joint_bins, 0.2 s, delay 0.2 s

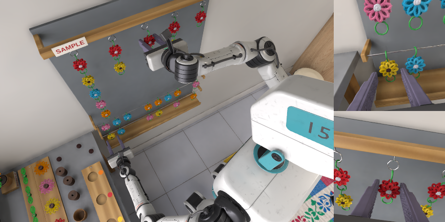R joints 123 0 -84 73 52 -98 -102, 615 -4 627, 90 -23 -38, -25 -97 0, 45. L joints 25 29 -40 58 -28 0 -111, 682 271 2, 90 -23 -38, -25 -97 0, 52. Torso joints 321. Base. Camera 144 354 1190, 34 -33 -88, -69 -73 0

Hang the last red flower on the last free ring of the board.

126 128 127 124 126 132 126 85 136 121 128 113 126 133 127 104 128 128 128 128
